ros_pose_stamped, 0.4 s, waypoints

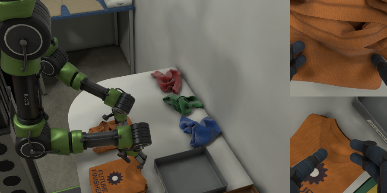R 349 -178 122, 21 9 -97, 75 -65 10, 34, tips 0 -26 146, 12 25 147, -12 25 147. L 360 93 35, 0 -1 -100, -11 99 -1, 100, tips 0 59 146, 12 -58 147, -12 -58 147. Base. Camera 147 -946 1152, 23 72 -65, 95 -30 0
right_pose: {position: {x: 0.3486, y: -0.1779, z: 0.1215}, orientation: {x: 0.901, y: 0.418, z: 0.112, w: 0.004}}
right_gripper: {position: 0.0338}
right_thumb: {thumb_x: 0.0000, thumb_y: -0.0259, thumb_z: 0.1461}
right_index: {index_x: 0.0115, index_y: 0.0252, index_z: 0.1471}
right_middle: {middle_x: -0.0115, middle_y: 0.0248, middle_z: 0.1470}
left_pose: {position: {x: 0.3599, y: 0.0932, z: 0.0353}, orientation: {x: 0.055, y: -0.998, z: 0.003, w: 0.001}}
left_gripper: {position: 0.0998}
left_thumb: {thumb_x: 0.0000, thumb_y: 0.0589, thumb_z: 0.1458}
left_index: {index_x: 0.0115, index_y: -0.0581, index_z: 0.1466}
left_middle: {middle_x: -0.0115, middle_y: -0.0578, middle_z: 0.1469}
base: {forward: 0.0000, left: 0.0000, turn_left: 0.000}

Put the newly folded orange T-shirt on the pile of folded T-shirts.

right_pose: {position: {x: 0.3486, y: -0.1784, z: 0.1220}, orientation: {x: 0.899, y: 0.422, z: 0.112, w: 0.004}}
right_gripper: {position: 0.0335}
right_thumb: {thumb_x: 0.0000, thumb_y: -0.0260, thumb_z: 0.1461}
right_index: {index_x: 0.0115, index_y: 0.0249, index_z: 0.1470}
right_middle: {middle_x: -0.0115, middle_y: 0.0245, middle_z: 0.1469}
left_pose: {position: {x: 0.3630, y: 0.0977, z: 0.0676}, orientation: {x: 0.133, y: -0.991, z: 0.004, w: 0.003}}
left_gripper: {position: 0.1003}
left_thumb: {thumb_x: 0.0000, thumb_y: 0.0591, thumb_z: 0.1459}
left_index: {index_x: 0.0115, index_y: -0.0579, index_z: 0.1467}
base: {forward: 0.0001, left: -0.0001, turn_left: 0.000}
